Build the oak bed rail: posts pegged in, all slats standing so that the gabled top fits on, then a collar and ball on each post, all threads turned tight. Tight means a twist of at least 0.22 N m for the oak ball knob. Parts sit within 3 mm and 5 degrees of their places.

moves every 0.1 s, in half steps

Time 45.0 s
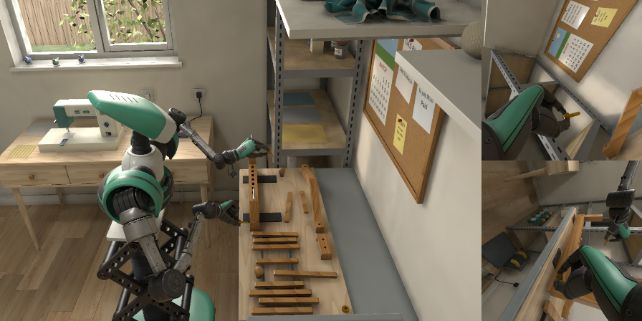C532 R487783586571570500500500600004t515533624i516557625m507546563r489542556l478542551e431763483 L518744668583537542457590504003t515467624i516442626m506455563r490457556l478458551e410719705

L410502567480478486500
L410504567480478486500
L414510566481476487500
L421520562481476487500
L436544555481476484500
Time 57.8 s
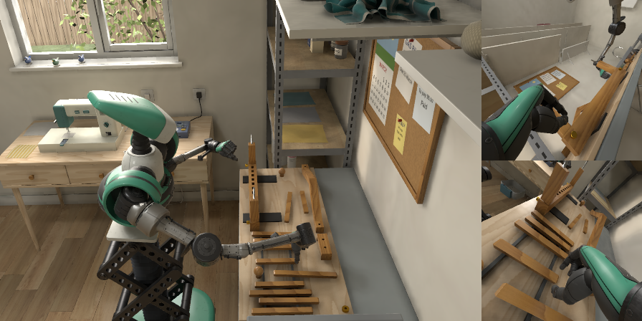C532 R543781534501600500501500600022t515521624i515573626m506543574r490540566l479540559e465735494 L485775701576536446495586550000t515459624i517447626m506456568r490459561l479460555e399766678

L533556501502504490500i500503499
L527536501500502494500
L518520500
L511506501
hold
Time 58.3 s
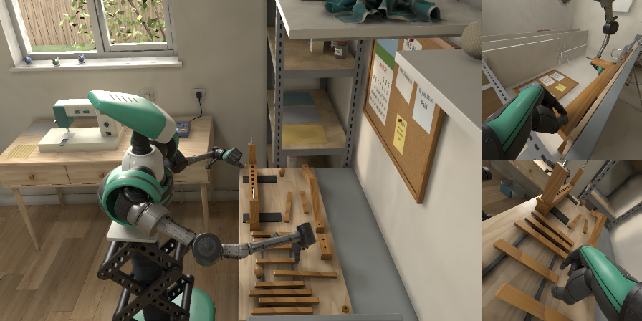C532 R543781534501600500501500600022t515521624i515573626m506543574r490540566l479540559e465735494 L491784701577531444501587550000t515459624i517447626m506456568r490459561l479460555e411764680

hold
hold
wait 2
L502500499
L504500499502502499500
L506500500
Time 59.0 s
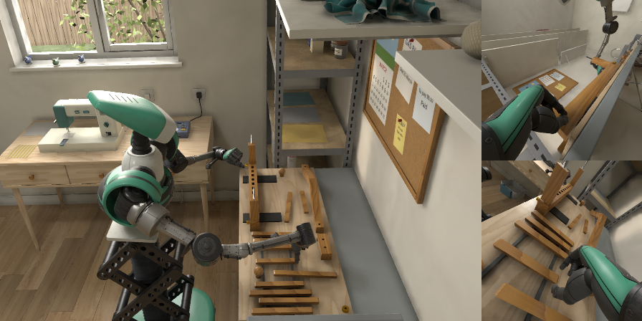C532 R543781534501600500501500600022t515521624i515573626m506543574r490540566l479540559e465735494 L492784701577532444501586551000t515459624i517447626m506456568r490459561l479460555e412764680

L506498500
L506498500
L506498500
hold
L503500500
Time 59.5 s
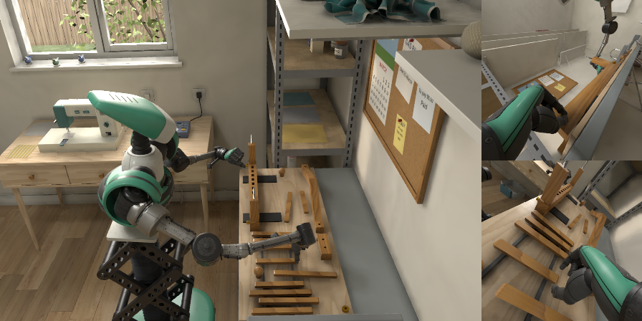C532 R543781534501600500501500600022t515521624i515573626m506543574r490540566l479540559e465735494 L493784701576532444502586551000t515459624i517447626m506456568r490459561l479460555e413763680

L506500500
hold
L500500500
hold
hold
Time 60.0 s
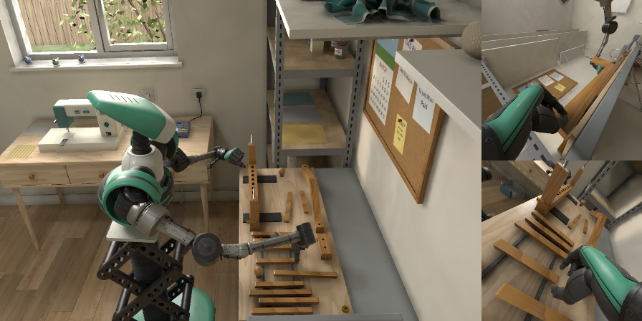C532 R543781534501600500501500600022t515521624i515573626m506543574r490540566l479540559e465735494 L493784701576532444502586551000t514459624i517447626m506456568r490459561l479460555e413763680

hold
hold
hold
R502520499t500505500i500493500 L494496502t501499499i501501500l500500501
R503536497 L491490505500500503500t500508500i499492501m500500502r500500502l500500502
R502532499i500493499 L488478502501498507500t500518500i498482500m500501505r499500503l500500503
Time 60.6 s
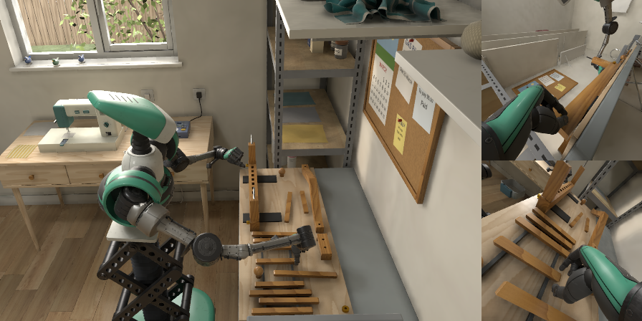C532 R543785534501600500501500600017t515524624i515568626m506543574r490540566l479540559e465736495 L492783702576532444501586551000t515460624i517446626m506456568r490459561l479460555e412763680

R502514499t500504500i501493499 L489464496499496511500t500521500i498479500m500500506r499499503l500500502
L491446484498494520500t500515500m500501503r500500502l500500502
Rt500504500i500496500 L498434470496492527500t500507500m500500502r500500502
Rt500504500i500497500 L507430449496490532500
Rt500504500i500496500 L514432430496490535500i499500499r500501501l500501501e433504483
